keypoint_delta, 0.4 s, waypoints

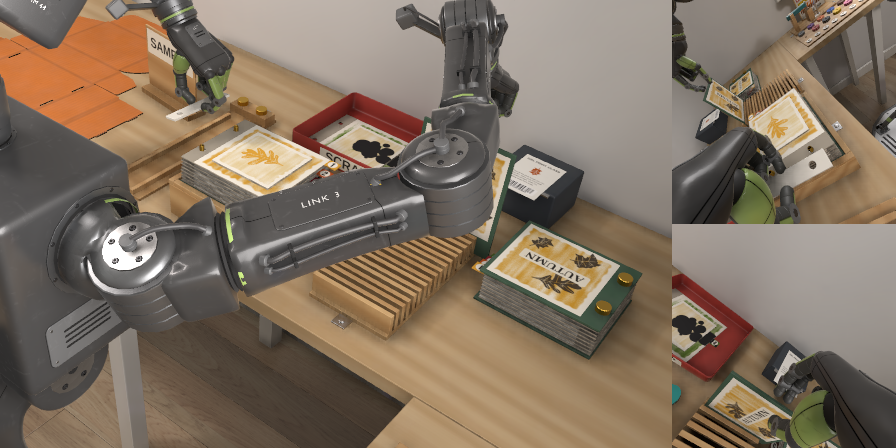R 242 641 1068, -4 100 -5, 60 6 80, 20, tips 15 29 124, 24 65 125, 6 64 125, -10 40 66, -21 39 59. L -170 701 1177, -3 100 -2, -82 -1 57, 8, tips 18 -30 107, 19 -61 108, 6 -45 63, -10 -43 56, -22 -42 51. Base. Camera 1632, 4 62 79, 100 -7 0

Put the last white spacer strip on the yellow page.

R503522502500500501495501494t500500500i500500499m500501500r500500500l500500500 L534518478500499494488499503t500495496i501506498m500500500r500500500l500500500 B500500500
